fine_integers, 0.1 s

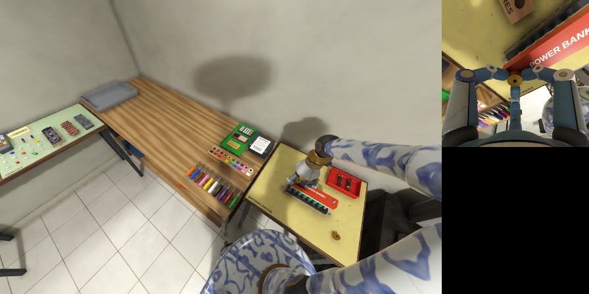R 450 98 890, 0 0 -100, -93 -38 0, 24, tips 0 -21 133, 17 9 133, -16 9 133. Base. Camera 2 196 1505, 51 38 -77, 59 -81 0
45001,9788,89037,-26058,17507,-9,2353,0,-2095,13284,1737,949,13297,-1608,924,13279,0,0,0

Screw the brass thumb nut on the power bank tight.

45068,9711,89014,-23731,20553,-12,648,0,-1595,12984,937,550,12897,-1108,624,12878,-11,-2,2
